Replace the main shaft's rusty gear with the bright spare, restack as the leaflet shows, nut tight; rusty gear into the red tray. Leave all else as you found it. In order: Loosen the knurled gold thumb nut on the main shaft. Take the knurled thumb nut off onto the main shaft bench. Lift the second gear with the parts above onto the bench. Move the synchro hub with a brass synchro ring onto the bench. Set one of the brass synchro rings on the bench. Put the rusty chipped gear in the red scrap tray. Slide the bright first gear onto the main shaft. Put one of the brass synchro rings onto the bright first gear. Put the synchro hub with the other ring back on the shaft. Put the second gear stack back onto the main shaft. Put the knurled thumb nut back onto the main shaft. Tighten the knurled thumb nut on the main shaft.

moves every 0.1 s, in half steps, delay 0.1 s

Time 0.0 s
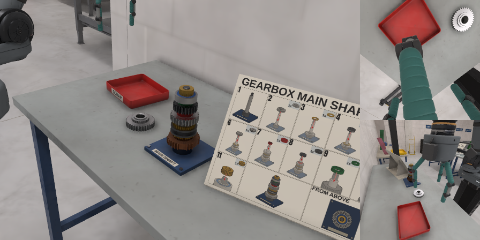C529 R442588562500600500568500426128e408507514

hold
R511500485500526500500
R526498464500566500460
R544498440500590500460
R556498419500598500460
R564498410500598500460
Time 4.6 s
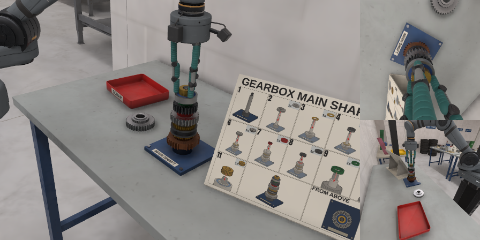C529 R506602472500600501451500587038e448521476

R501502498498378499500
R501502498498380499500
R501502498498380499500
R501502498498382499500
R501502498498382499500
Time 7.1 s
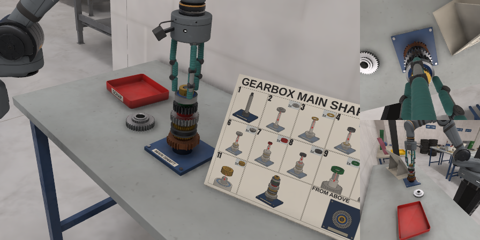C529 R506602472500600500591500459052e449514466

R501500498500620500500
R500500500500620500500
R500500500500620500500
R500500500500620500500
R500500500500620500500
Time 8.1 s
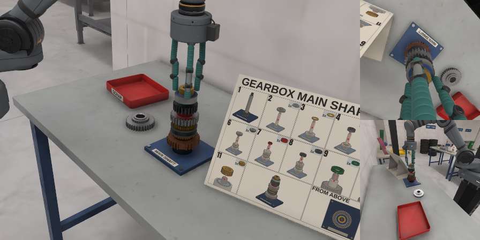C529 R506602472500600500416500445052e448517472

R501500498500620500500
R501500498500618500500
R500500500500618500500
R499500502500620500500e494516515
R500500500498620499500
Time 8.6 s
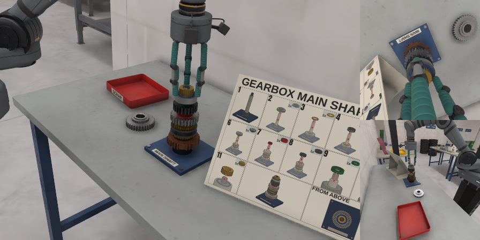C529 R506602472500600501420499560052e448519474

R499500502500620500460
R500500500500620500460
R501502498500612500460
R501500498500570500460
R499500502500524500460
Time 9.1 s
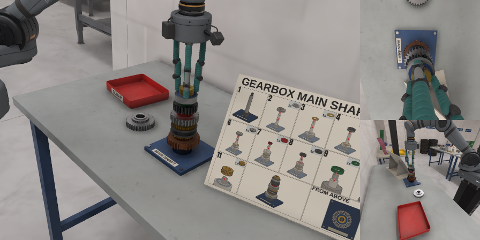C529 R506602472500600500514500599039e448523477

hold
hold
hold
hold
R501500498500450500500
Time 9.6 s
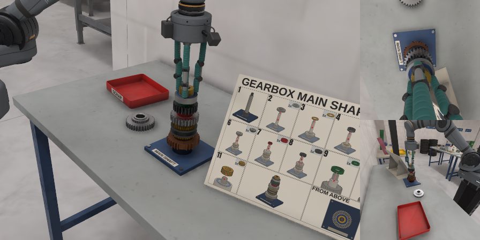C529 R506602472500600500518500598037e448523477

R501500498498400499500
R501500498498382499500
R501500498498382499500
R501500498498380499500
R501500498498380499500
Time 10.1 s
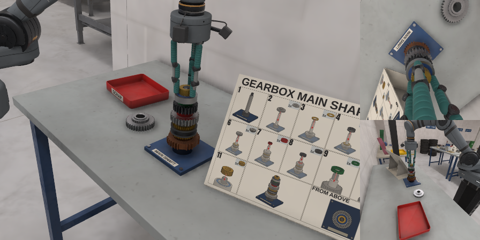C529 R506602472500600500432500574037e448521476

R501500498500380500500
R501500498500380500500
R501500498498380499500
R501500498498380499500
R501500498498380499500
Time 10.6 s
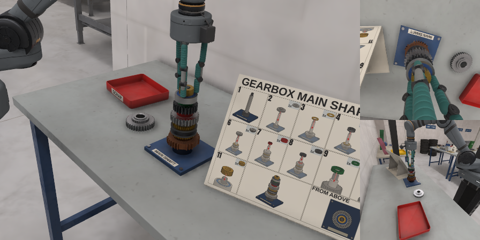C529 R506602472500600501404500471037e448518473

R501500498498382499500
R501500498498382499500
R501500498498380499500
R501500498498380499500
R501500498498380499500
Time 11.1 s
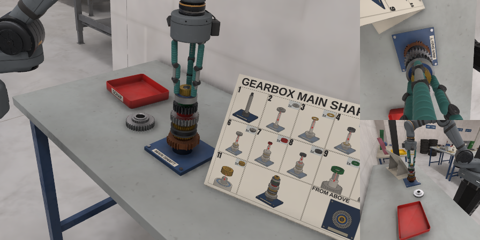C529 R506602472499600501485501401037e449516470

R501500498498380499500
R501500498499380497500
R501500498499380497500
R501500498499380497500
R501500498499380497500
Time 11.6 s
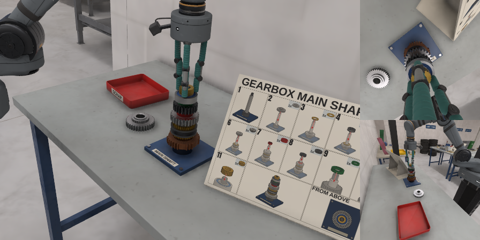C529 R506602472499600500583501444037e449515467

R501500498499382497500
R501500498498382499500
R501500498498396499514
R501500498500480500500
R500500500500568500500
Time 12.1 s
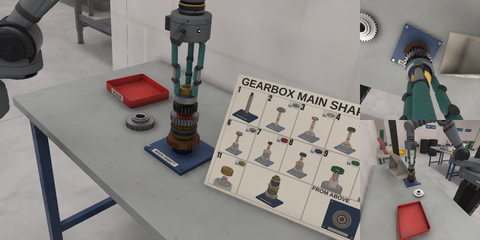C529 R506602472500600500593500538041e450514464

R501500503500612500500
R501500503500620500500
R500500500500620500500
R500500500501620498500
R500500500500620500500
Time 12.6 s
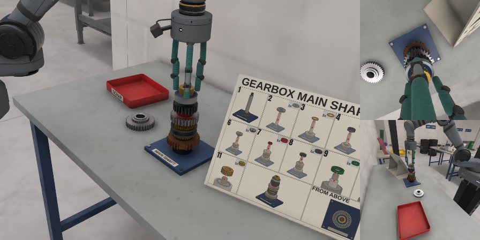C529 R506602472500600500580500440051e449515467

R499500502500620500500
R500500500500618500500
R500500500500618500500
R500500500500620500500
R500500500500620500500
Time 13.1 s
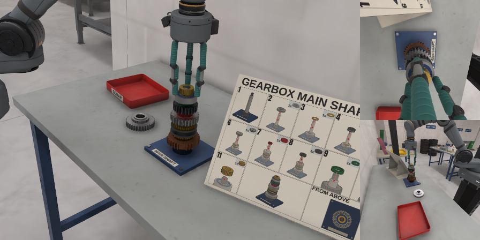C529 R506602472500600500480500402051e449515470

R500500500500618500500
R500500500500620500500
R500500500500618500500
R500500500500618500500
R500500500498620499500
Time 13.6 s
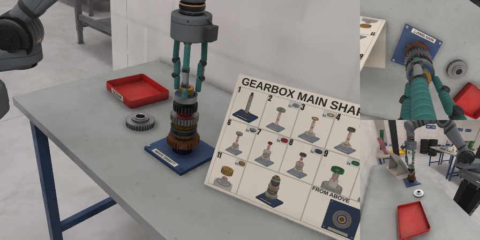C529 R506602472499600501403500475051e449517472

R500500500498620499500
R500500500500620500500
R500500500501618498500
R500500500500618500500
R499500502500620500460
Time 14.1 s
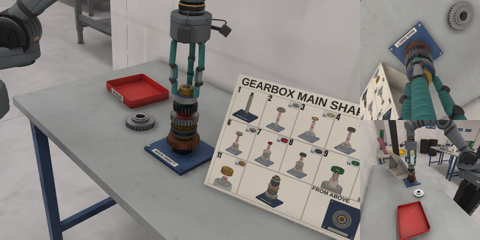C529 R506602472500600500436500577051e448520475

R500500500500620500460
R500500500500612500460
R500500500500570500460
R501500498500524500461
hold
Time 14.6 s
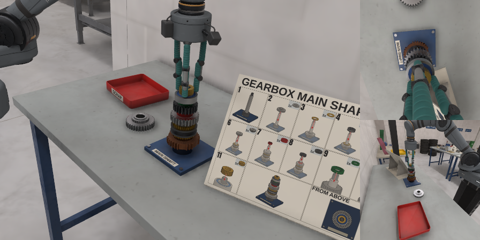C529 R506602472500600500518500598039e448522477

hold
hold
hold
R501500498498450499500
R501500498498400499500
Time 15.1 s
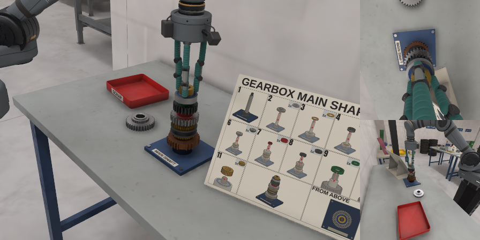C529 R506602472500600500518500598038e448522477

R501500498498382499500
R501500498498382499500
R501500498498380499500
R501500498498380499500
R501500498498380499500
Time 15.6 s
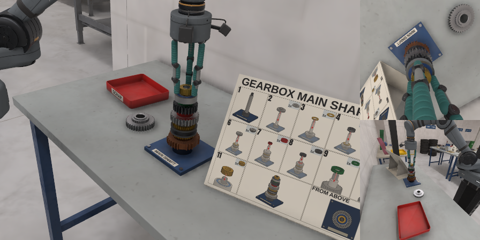C529 R506602472500600500418500557038e448519475

R501500498498380499500
R501500498498380499500
R501500498498380499500
R501500498498380499500
R501500498498380499500e499496497
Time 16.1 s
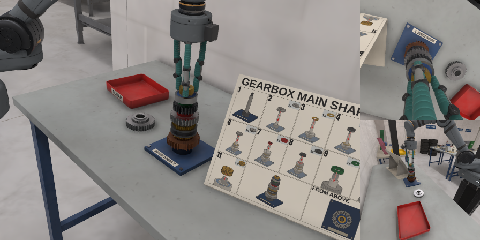C529 R506602472499600501413500451038e448517472

R501500498498380499500
R501500498498380499500
R501500498498380499500
R501500498499380497500
R501500498499380497500
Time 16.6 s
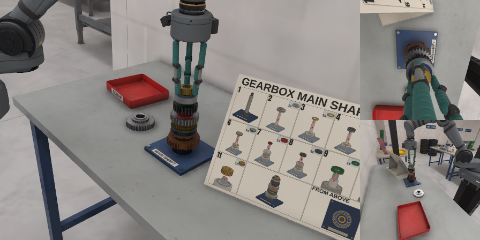C529 R506602472499600500507500400038e449516470

R501500498498380499500
R501500498498380499500
R501500498500380500500
R501500498498380499500
R501500498498382499500
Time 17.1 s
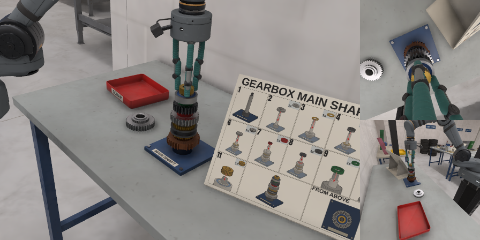C529 R506602472500600500593500464038e449514467

R501500498500382500500
R501500498500396500514
R501500498498480499500
R501500498500568500500
R499500502501614498500
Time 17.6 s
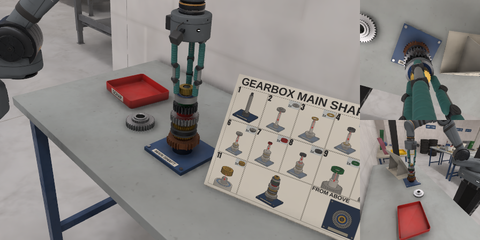C529 R507602472500600500597500524046e449514465

R500500504500620500500
R499500502500620500500
R500502500500620500500
R500500500501620498500
R500500500501618498500
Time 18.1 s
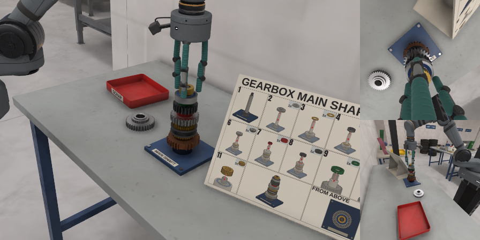C529 R506602472500600500564500423052e449514468

R500500500500618500500
R500500500502620501500
R500500500500620500500
R500500500500620500500
R499500502500620500500
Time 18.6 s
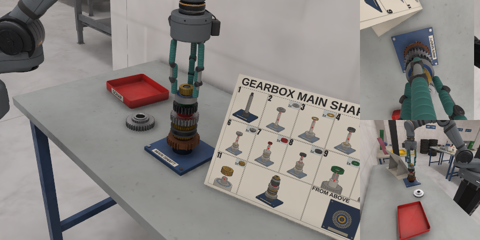C529 R506602472500600500459500409052e449516470

R500500500501620498500
R500500500500618500500
R500500500500620500500
R502500501500620500500
R500500500500618500500
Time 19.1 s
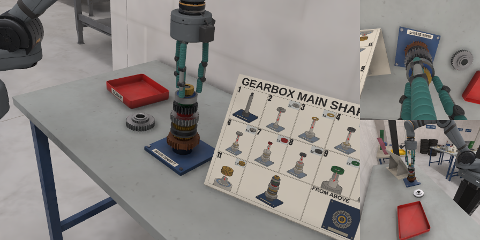C529 R506602472500600500400500498052e448518473

R500500500500618500500
R500500500500618500500
R500500500500620500500
R500500500500620500460
R500500500500620500460
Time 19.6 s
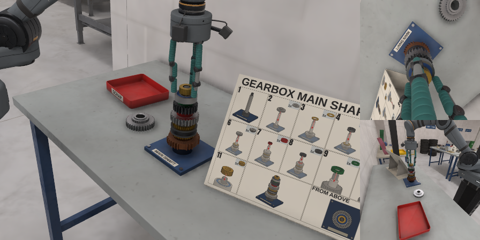C529 R506602472500600501455499589052e448520475

R500500500500612500460
R500500500500568500460
R500500500498524499460
hold
R501500498500500500500
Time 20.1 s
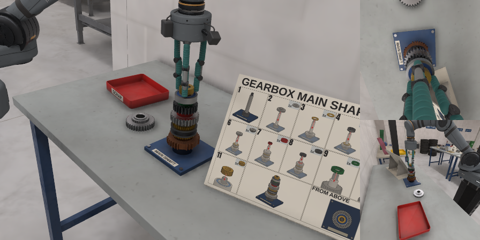C529 R506602472500600500518500598039e447522477

hold
hold
R501500498500450500500
R501500498498400499500
R501500498498380499500
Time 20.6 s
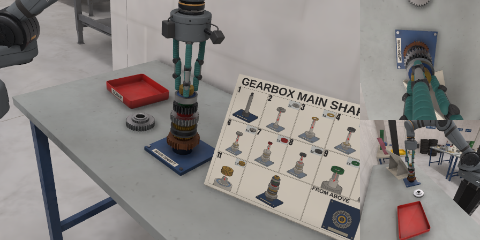C529 R506602472500600500493500600038e447522476

R501500498498380499500
R501500498498382499500
R501500498498380499500
R501500498498380499500
R501500498498380499500
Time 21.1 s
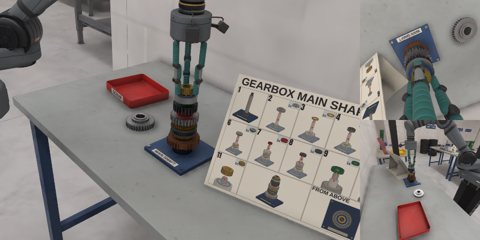C529 R506602472500600501407500537038e448519474

R501500498498380499500
R501500498498380499500
R501500498498380499500
R501500498498380499500
R501500498499380497500
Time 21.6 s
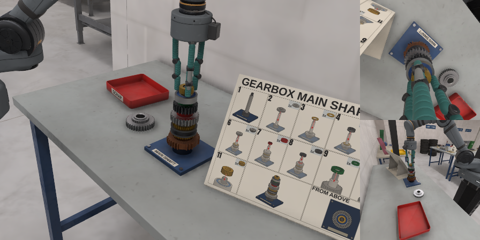C529 R506602472499600501426500432038e449517472

R501500498499380497500
R501500498499380497500
R501500498499380497500e497496498
R501500498499380497500
R501500498499382497500
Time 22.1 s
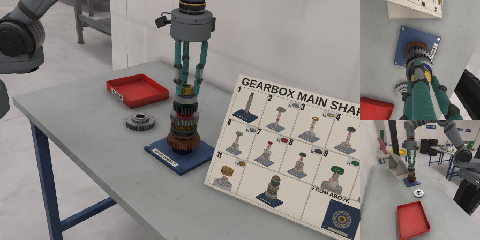C529 R506601472499600500530501404038e449515469

R501500498498380499500
R501500498498380499500
R501500498499380497500
R501500498499380497500
R501500498498380499500
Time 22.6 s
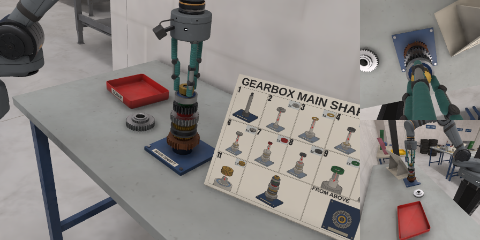C529 R506601472500600500599500485038e449514467

R501500498500398500513
R501500498500480500500
R501500498500570500500
R501500503500612500500
R500500504500620500500
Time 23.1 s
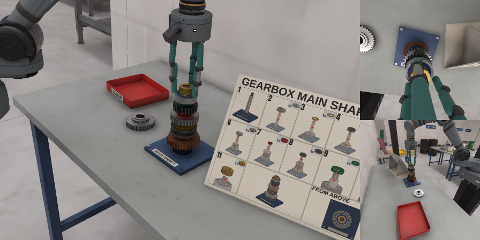C529 R506601472500600500600500503052e449514465

R499500502500620500500
R500500500500622500500
R501500498500620500500
R500500500500620500500
R499500502500620500500
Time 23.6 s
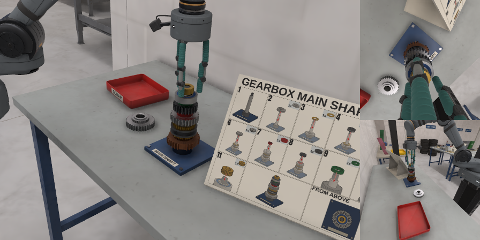C529 R507601472500600500546500411052e449515468

R499500502500620500500
R500500500500620500500
R501500498500620500500
R501500498500620500500
R500500500500618500500
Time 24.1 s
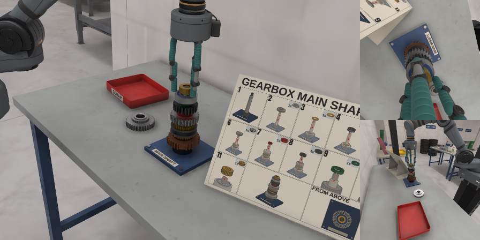C529 R507601472500600500439500421052e449516471

R500500500500618500500
R500500500498620499500
R500500500498620499500
R499500502501620498500
R500500500501620498500
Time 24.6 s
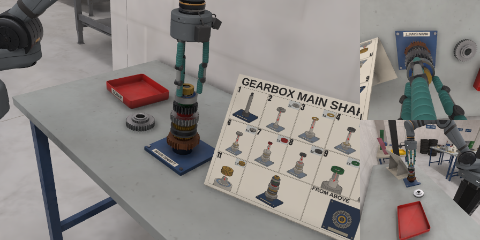C529 R506601472500600500402500520052e448518474

R500500500500620500500
R500500500500620500500
R500500500500618500460
R500500500500618500460
R500500500500612500460
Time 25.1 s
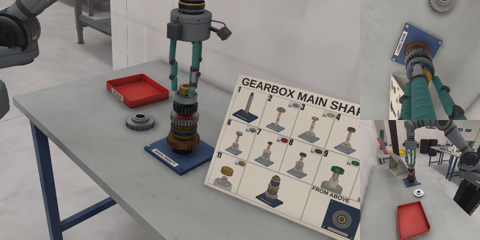C529 R506601472500600500476500597049e447521476

R500500500500570500460
R500500500500524500460
hold
R501500498500500500500
hold
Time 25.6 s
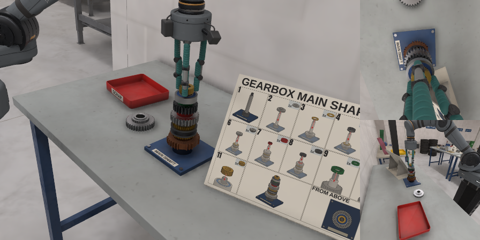C529 R506601472500600500518500598038e447523477

hold
R501500498500450500500
R501498498500402500500
R501498498500384500500
R501498498498382499500
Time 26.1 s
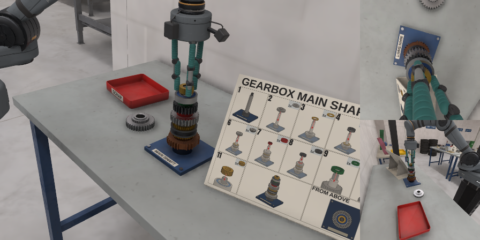C529 R506601472500600500472500596038e448522476

R501498498498382499500
R501498498498382499500
R501498498498382499500
R501498498498382499500
R501498498498382499500
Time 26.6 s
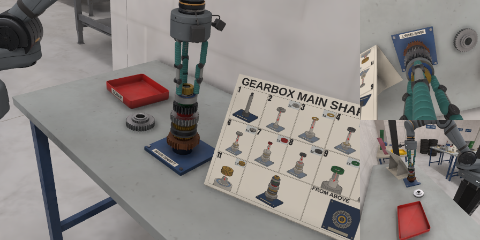C529 R506601472500600501402500518038e448518474

R501498498498382499500
R501498498498382499500
R501498498498380499500
R501498498498382499500
R501496498499382497500
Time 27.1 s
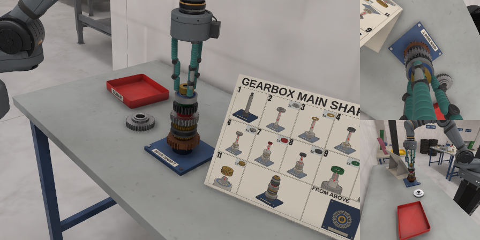C529 R506601472499600501440500420038e449516471

R501496498499382497500
R501496498499382497500
R501496498499382497500
R501496498499382497500
R501496498499382497500
